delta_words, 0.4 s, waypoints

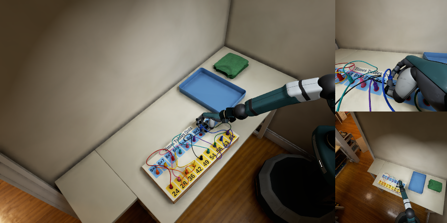R 97 991 630, -53 74 -40, -61 -2 79, 2, tips 18 35 107, 19 58 108, 6 46 63. Base. Camera 1098, -6 79 61, 100 8 0

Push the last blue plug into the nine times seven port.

R left 13 down 5 away 15 cw 1 tipleft 2 close 2t501509495i501491495m500500500 B500500500
